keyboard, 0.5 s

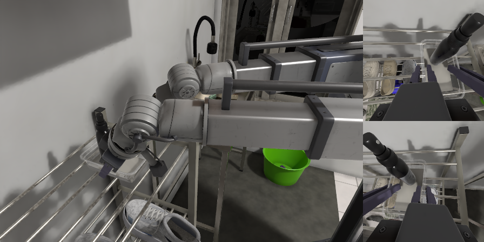R -138 399 504, -59 80 9, 39 18 90, 13. L -177 400 423, -47 80 36, 39 -18 90, 17. Camera 1387, -1 54 84, 100 1 0

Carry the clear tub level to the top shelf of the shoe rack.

R> d1 r4 i1 j2 z16 L> r6 i1 j2 z12
